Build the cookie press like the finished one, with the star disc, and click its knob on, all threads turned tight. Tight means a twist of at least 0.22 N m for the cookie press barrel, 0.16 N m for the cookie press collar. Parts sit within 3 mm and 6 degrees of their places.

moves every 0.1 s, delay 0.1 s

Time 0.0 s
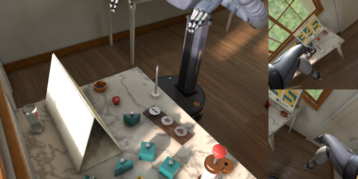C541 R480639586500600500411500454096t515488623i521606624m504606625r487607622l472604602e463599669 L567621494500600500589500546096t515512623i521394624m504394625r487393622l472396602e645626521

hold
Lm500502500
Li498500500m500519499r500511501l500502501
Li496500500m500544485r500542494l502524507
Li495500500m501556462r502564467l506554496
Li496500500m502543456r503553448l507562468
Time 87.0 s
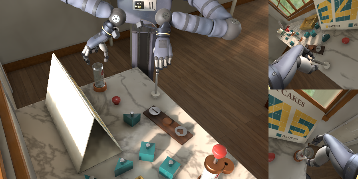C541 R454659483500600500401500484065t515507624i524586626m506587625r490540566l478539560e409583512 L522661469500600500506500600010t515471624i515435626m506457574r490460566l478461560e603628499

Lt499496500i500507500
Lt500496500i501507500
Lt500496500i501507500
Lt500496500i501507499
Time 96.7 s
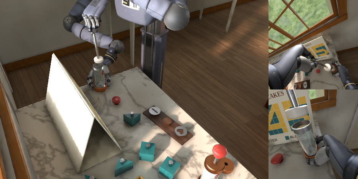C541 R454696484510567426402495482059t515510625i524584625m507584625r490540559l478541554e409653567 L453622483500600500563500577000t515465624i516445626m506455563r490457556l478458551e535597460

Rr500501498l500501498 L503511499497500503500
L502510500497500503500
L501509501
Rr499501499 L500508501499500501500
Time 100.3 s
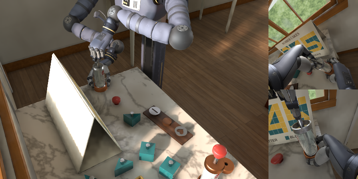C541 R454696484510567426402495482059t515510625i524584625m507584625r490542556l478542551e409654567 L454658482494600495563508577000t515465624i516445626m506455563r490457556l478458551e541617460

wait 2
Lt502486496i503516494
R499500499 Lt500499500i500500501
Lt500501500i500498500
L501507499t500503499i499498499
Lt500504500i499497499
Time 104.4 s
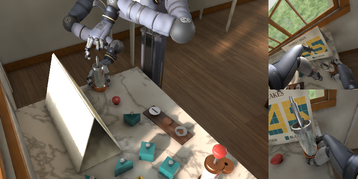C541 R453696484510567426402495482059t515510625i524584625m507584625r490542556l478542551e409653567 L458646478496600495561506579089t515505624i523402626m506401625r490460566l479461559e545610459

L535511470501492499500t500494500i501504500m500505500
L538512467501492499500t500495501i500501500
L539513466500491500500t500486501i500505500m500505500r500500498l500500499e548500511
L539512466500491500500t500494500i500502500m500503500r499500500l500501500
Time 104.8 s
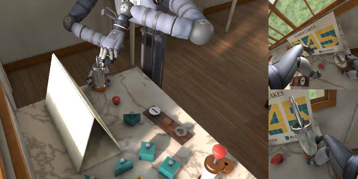C541 R454696484510567426402495482059t515510625i524584625m507584625r490542556l478542551e409653567 L474651464497600496551505586076t515498625i523407626m506407625r490460566l479461559e565611462

L539512467501491499500t500486500i500506501m500507500r500500498l500500498
L539512466500491499500t500506499i500498500m500498500r500500501l500500501
L539512466500491500500
L539512466500492500500
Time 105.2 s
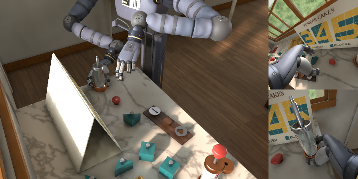C541 R454696484510567426402495482059t515510625i524584625m507584625r490542556l478542551e409653567 L490657450498600496539504592071t515495625i523409626m506409625r490460566l479461559e583611469

L539512466500492500500m500499500
L539512466500491500500
L539512466501491499500
L539512466501491499500
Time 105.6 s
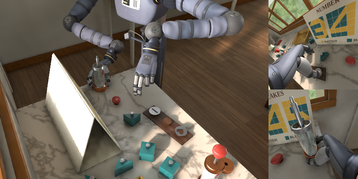C541 R454696484510567426402495482059t515510625i524584625m507584625r490542556l478542551e409653567 L507662435499600497527503596076t515499624i523408626m506408625r490460566l478461560e594609476

L539512466500491500500
L539512467500491500500
L539512467500491500500
L538512466500491500500
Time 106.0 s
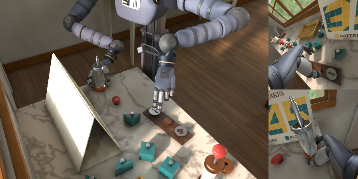C541 R454696484510567426402495482059t515510625i524584625m507584625r490542556l478542551e409653567 L524667420499600498514502599076t515499624i523408626m506408625r490460566l478461560e600608481

L539512466500491500500
L539512466500492499500
L539512466500491499500
L539512466500491500500
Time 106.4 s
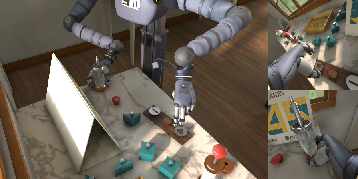C541 R454696484510567426402495482059t515510625i524584625m507584625r490542556l478542551e409653567 L541673405500600498501502600076t515499624i523408626m506408625r490460566l478461560e602607483

L538512466500491500500
L538512467500491500500
L538512466500492500500
L540512466500492500500
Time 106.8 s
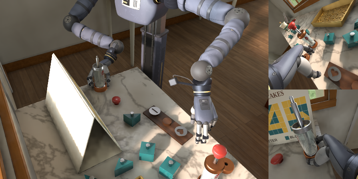C541 R454696484510567426402495482059t515510625i524584625m507584625r490542556l478542551e409653567 L557678390500600499488501599076t515499624i523408626m506408625r490460566l478461560e599610480

L539512467500491500500e486507487
L537511468500491499500e482507486
L534509469500492499500e478509483
L528509475500494500500
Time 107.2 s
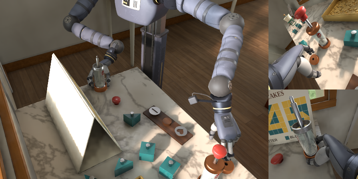C541 R454696484510567426402495482059t515510625i524584625m507584625r490542556l478542551e409654567 L573683376500600500476500597076t515499624i523408626m506408625r490460566l478461560e591613474

L521507482499495500500
L512504491
L504501497500499499500
hold
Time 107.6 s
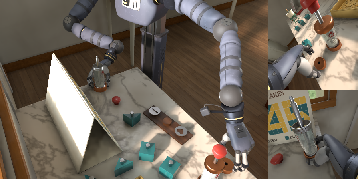C541 R454696484510567426402495482059t515510625i524584625m507584625r490542556l478542551e408654567 L579685371500600500472500596076t515499624i523408626m506408625r490460566l478461560e586616471

hold
hold
hold
L499508501
L499517502
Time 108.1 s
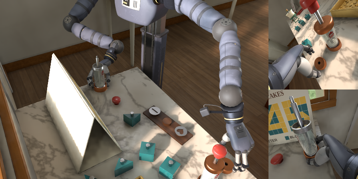C541 R454696484510567426402495482059t515510625i524584625m507584625r490542556l478542551e408654567 L579685371500600500472500596076t515499624i523408626m506408625r490460566l478461560e586616471

L499522502
L499521501
L499516500
L500510500
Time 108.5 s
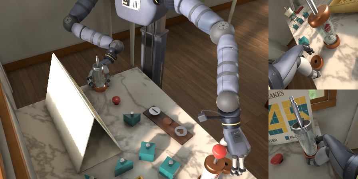C541 R454696484510567426402495482059t515510625i524584625m507584625r490542556l478542551e408654567 L579694372500600500472500596076t515499624i523408626m506408625r490460566l478461560e583620470

L500505501
hold
hold
hold
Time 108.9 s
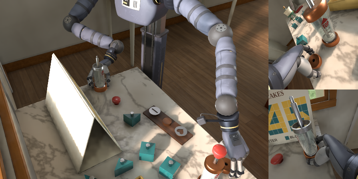C541 R454696484510567426402495482059t515510625i524584625m507584625r490542556l478542551e408654567 L579696372500600500472500596076t515499624i523408626m506408625r490460566l478461560e583620470

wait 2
Lt500494500i500503500m500504500
Li500504500m500505500
Lt500494500i500504500m500505500
Lt500494500i500504500m500505500
Lt500495500i500504500m500505500
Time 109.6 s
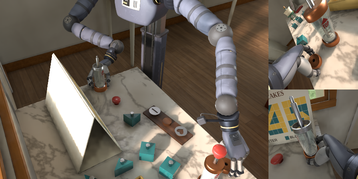C541 R454696484510567426402495482059t515510625i524584625m507584625r490542556l478542551e408654567 L579696372500600500472500596064t515492624i523412626m506413625r490460566l478461560e583620470

Lt500495500i500504500m500505500
Lt500496500i500504500m500505500
Lt500496500i500504500m500505500
Lt500496500i500504500m501500500
Lt500501500i500505500m500499500
